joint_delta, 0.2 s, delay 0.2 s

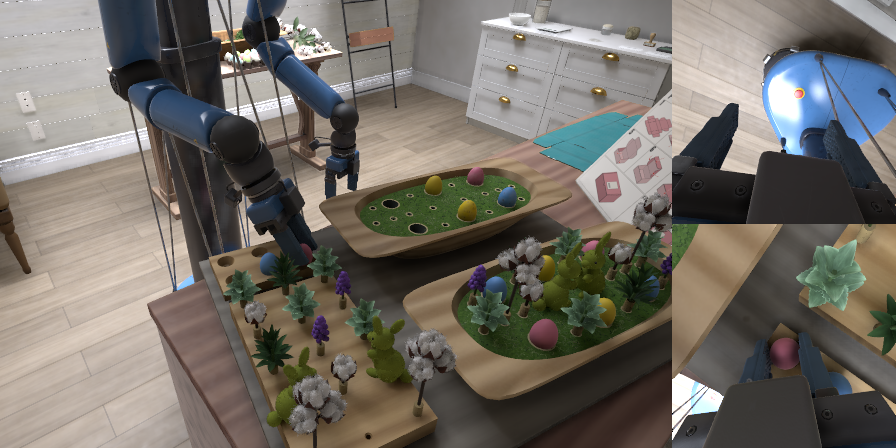R joints 9 -19 112 14 -66 -29, 420 -219 849, 48 15 -87, 30 -95 0, 32. L joints 2 -29 92 0 -62 -2, 198 220 682, 0 0 -100, 0 -100 0, 94. Torso joints 755. Base. Camera 826 -700 1339, -47 68 -57, 81 59 2

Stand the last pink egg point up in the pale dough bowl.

R483503581478425553497 B500500500
